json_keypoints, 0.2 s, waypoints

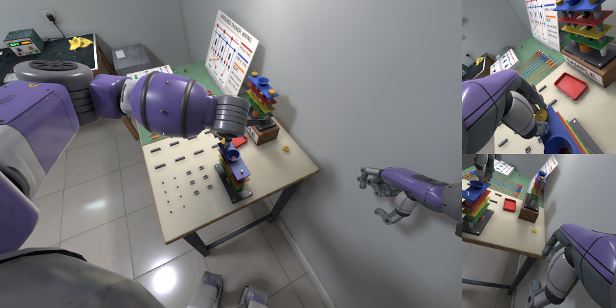R 327 -248 202, -7 16 -98, 91 42 0, 30, tips 16 16 107, 16 78 108, 6 44 74, -10 40 66. L 436 137 169, 0 0 -100, -83 -56 0, 21, tips 15 -28 125, 24 -63 126, 6 -64 125, -10 -40 66. Base. Camera 93 20 606, 56 16 -82, 27 -96 0
{"right": {"points": [335.5, -266.7, 320.5, 304.5, -258.1, 202.2, 349.6, -237.0, 202.4], "thumb": [15.8, 16.0, 107.3], "index": [15.9, 78.0, 107.7], "middle": [6.1, 43.6, 74.2], "ring": [-10.1, 40.5, 66.1]}, "left": {"points": [436.1, 136.5, 289.0, 418.7, 125.3, 169.1, 452.5, 147.9, 169.0], "thumb": [14.9, -28.0, 124.7], "index": [24.1, -62.9, 125.7], "middle": [6.4, -64.5, 124.9], "ring": [-9.8, -40.5, 66.0]}, "base": [0.0, 0.0, 0.000]}

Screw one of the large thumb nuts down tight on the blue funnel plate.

{"right": {"points": [335.7, -266.6, 320.4, 304.5, -258.1, 202.2, 349.9, -236.9, 202.4], "thumb": [15.2, 15.8, 106.9], "index": [15.7, 78.1, 107.7], "middle": [6.1, 43.7, 74.2], "ring": [-10.1, 40.5, 66.2]}, "left": {"points": [437.0, 136.7, 288.0, 419.0, 128.9, 168.1, 454.2, 144.8, 168.0], "thumb": [15.0, -26.1, 124.5], "index": [24.1, -56.9, 125.7], "middle": [6.5, -60.5, 125.9], "ring": [-9.8, -40.1, 65.4]}}
